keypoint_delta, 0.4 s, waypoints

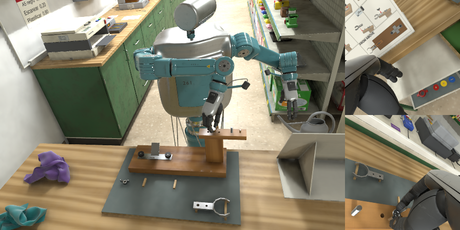R 74 604 742, 1 100 0, -68 1 -74, 6, tips 14 32 124, 16 61 125, 7 43 69. L 433 730 978, -1 99 13, -5 -13 99, 96, tips 15 12 123, 21 -106 124, 4 -106 125. Base. Camera 812, -8 58 81, 99 13 0

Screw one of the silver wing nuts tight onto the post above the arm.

R501500502512500490486500508t501494500i500507500m500500503 L500500500500500501500500501
